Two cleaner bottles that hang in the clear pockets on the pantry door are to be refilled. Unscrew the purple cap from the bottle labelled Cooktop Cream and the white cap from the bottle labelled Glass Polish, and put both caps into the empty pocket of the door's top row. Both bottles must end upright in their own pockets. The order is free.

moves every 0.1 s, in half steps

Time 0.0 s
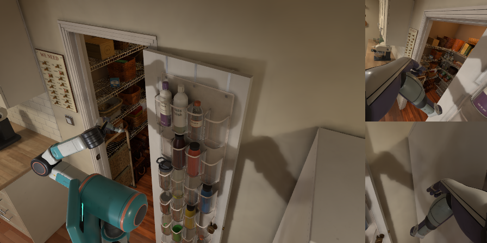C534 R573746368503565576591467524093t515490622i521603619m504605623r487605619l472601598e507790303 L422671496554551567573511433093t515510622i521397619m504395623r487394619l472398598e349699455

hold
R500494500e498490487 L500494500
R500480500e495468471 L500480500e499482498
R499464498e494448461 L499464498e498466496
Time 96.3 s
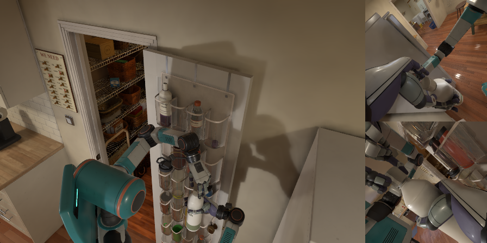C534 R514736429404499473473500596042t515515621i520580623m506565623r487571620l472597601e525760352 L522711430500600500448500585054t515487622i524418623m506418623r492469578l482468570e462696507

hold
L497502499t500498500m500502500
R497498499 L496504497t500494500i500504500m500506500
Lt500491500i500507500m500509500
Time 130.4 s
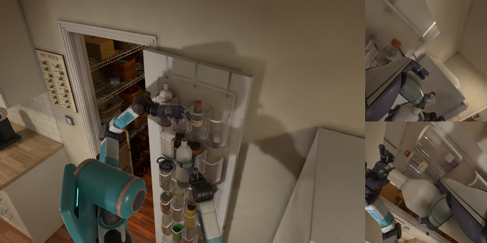C534 R502686460418499558558500582042t515515621i520580623m503565623r487571619l472597601e536740349 L503645467552508415415500448047t515482622i523420623m506422622r491469578l481468570e405703513

R487458509500498500500e515448508 L470562502487506493500l501500501
R492470506e507468510 L493544481494504496500t500501500
R496484502 L504524482497502499500
L504508494
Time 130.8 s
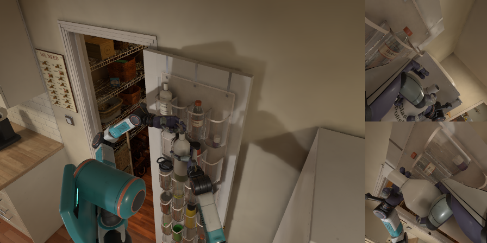C534 R499679461418499557557500582042t515515621i520580623m503565623r487571619l472597601e538732351 L500655465549500413413500451050t515485622i524420623m506420623r491469578l482468571e397713511

hold
hold
L495498498
R497498499500500500500
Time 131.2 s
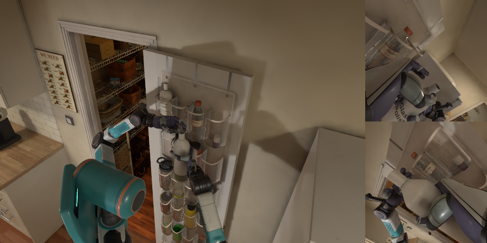C534 R499679462418499557557500582042t515515621i520580623m503565623r487571619l472597601e538732351 L499655466549500413413500451050t515485622i524420623m506420623r491469578l482468571e397713511

R504498498
R506498499
hold
hold
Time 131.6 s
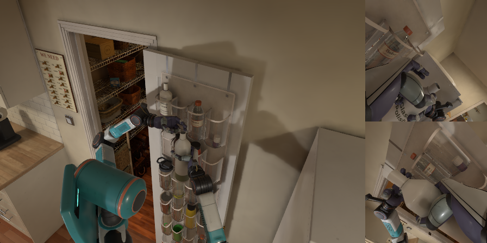C534 R500679461418499557557500582042t515515621i520580623m503565623r487571619l472597601e538732351 L500655466549500413413500451050t515485622i524420623m506420623r491469578l482468571e397713511

hold
L497498499
L504500489t500497500m500504500
L513500471t500496500i500502500m500506500
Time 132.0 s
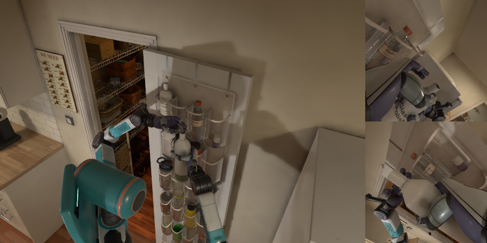C534 R500679462418499557557500582042t515515621i520580623m503565623r487571619l472597601e538732351 L500655465549500413413500451049t515484622i524420623m506420623r491469578l482468571e398712512

L518500460t500496500m500506500
L518500460m500506500
L513500473i500502500m500506500
L505500488m500506500
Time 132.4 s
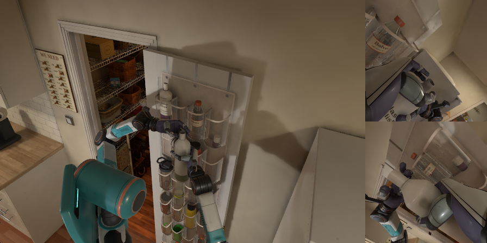C534 R500679461418499557557500582042t515515621i520580623m503565623r487571619l472597601e538732351 L504655457549500413413500451040t515480622i524422623m506429623r491469578l482468571e401708513

Lt500496500i500502500m500506500
Lt500495500i500505500m500506500
Lt500495500i500508500m500506500
Lt500495500i500508500m500501500
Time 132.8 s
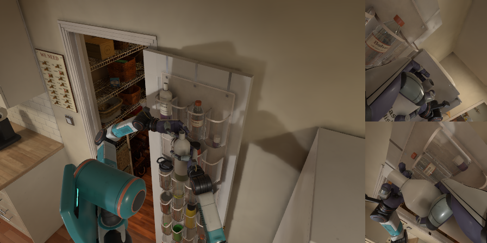C534 R500679462418499557557500582042t515515621i520580623m503565623r487571619l472597601e538732351 L504655457549500413413500451030t515476622i524427623m506434624r491469578l482468571e401708513

Lt500495500i500508500m500500499
Lt500495500i500508500
Lt500495500i500508499
Lt500495500i500503500
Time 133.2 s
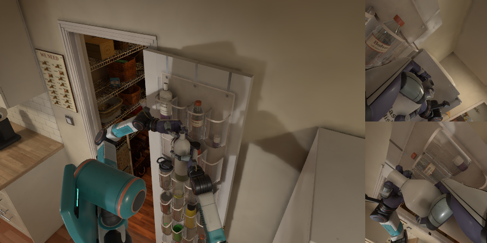C534 R500679462418499557557499582042t515515621i520580623m503565623r487571619l472597601e538732351 L504655457549500413413500451023t515472622i524435623m506433623r491469578l482468571e401708513

Lt500495498i499504499m500504499
Lt501487495i499509498m500508497r500501496l501501497
Lt502480492i498513497m499512496
R496498497t501532493m502480492r500497500 Lt502479492i498513497r500501496l502501496
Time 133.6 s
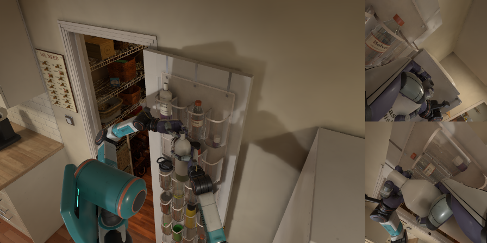C534 R500679461418499557557500582042t515516621i520580623m503565623r487571619l472597601e538732351 L504655457549500413413500451019t515470622i524436623m506435623r492470576l482469568e401708513

Lr500501496l502500496
Lm500510496r500501496l502500496
Rt500524495i500490500m501485494r500497500 Lr500501496l501501496
Rt500508499i500497500m500495498r500499500 Lr500501496l501501496
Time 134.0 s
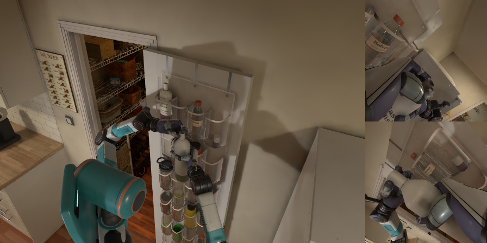C534 R500679461418499557557500582042t515516621i520580623m503565623r487571620l472597601e538732351 L505655457549500413413500451019t515470622i524436623m506436623r492471572l483469563e401708513

Rt500499500i499500500m500501500r500500499
Ri500499500r500500499l500501500 Lr500501496l501500497
Rt500499500i500499500r500500499 L499500498
Rm500499499r500501500l500501499 Lr500501496l500500498
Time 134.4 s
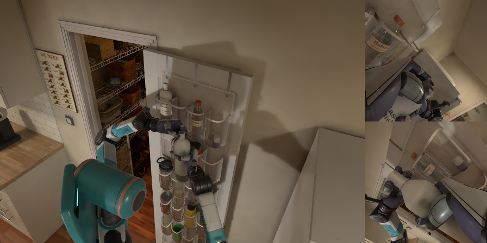C534 R500679461418499557557500582050t515512622i520585623m503569624r487573619l471599600e538732351 L504655457549500413413500451019t515470622i524436623m506436623r492472568l484470559e401708513

Rt500499499i500500501m500501499r500503500l500501499
Rt500495500i500503500m500507499r500508500l500501499
Rt500490500i501507499m501513499r501513500l500502499 Lr500499498l500499499
Rt500486500i501509498m501520499r501517500
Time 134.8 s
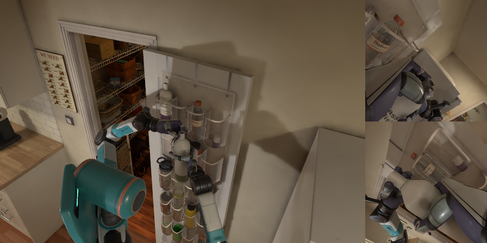C534 R500679461418499557557500582067t515503622i521593622m503579623r487584620l471601599e538732351 L504655457549500413413500451019t515470622i524436623m506436623r492472566l483469557e401708513

Rt500484499i501512497m501520500r500515500
Rt500483498i501513496m500517500r500512500 Lr500499497
Rt500490499i500509497m500514500r500511500
Rt500498501i500502500m500511500
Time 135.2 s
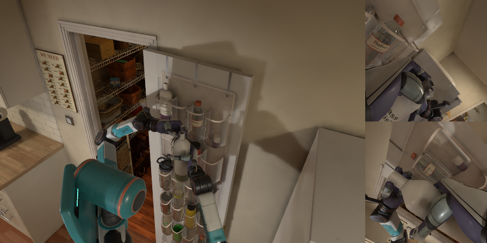C534 R500679461418499557557500582093t515486621i522606618m504601623r487601620l471601599e538732351 L504655457549500413413500451019t515470622i524436623m506436623r492471564l483469556e401708513

Rt500503502i500498501
Rt500504501r500502500
Rr500502500
Rr500502500
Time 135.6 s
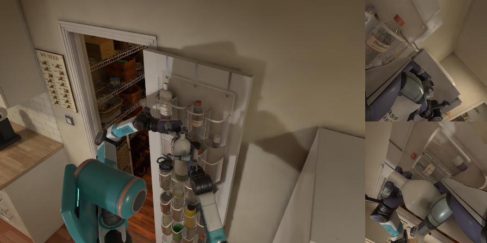C534 R500679462418499557557500582093t515490622i522604619m504605623r487604620l471601599e538732351 L505655457549500413413500451019t515470622i524436623m506436623r492471564l483469556e401708513

hold
R499500498 L499498498
hold
hold
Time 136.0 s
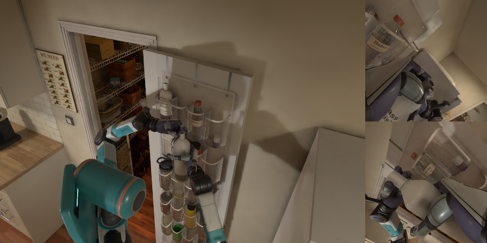C534 R500679461418499557557500582093t515490622i522604619m504605623r487605620l471601599e538732351 L504655457549500413413500451019t515470622i524436623m506436623r492471564l483469556e401708513

hold
R497498499 L497498499t503478491
R501498497
R520498486
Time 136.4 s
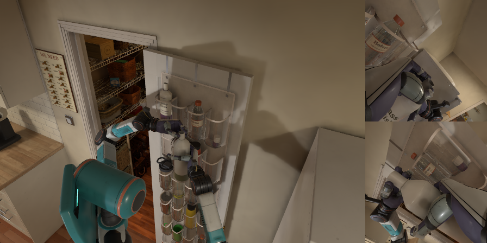C534 R500679461418499557557500582093t515490622i522604619m504605623r487605620l471601599e538732351 L504655457549500413413500451019t515470622i524436623m506436623r492471564l483469556e401708513

R539500471 L500498500
R555498459 L498488501500496500500
R563498453499500498500 L493474504500492500500
R564498450 L488460508500486500500
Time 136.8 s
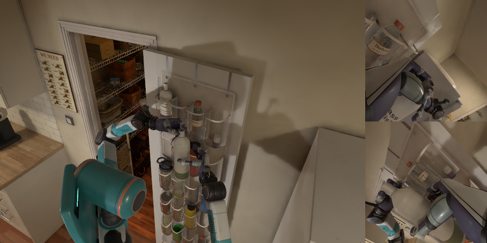C534 R513679452418500557557500582093t515490622i522604619m504605623r487605620l471601599e539734343 L504651458553500415415500447019t515470622i524436623m506436623r492471564l483469556e402707513

R560498454 L486446512500480500500
R549498464 L483432515500476500500
R536500473 L480420519501472497500
R520500486 L477410521501468497500
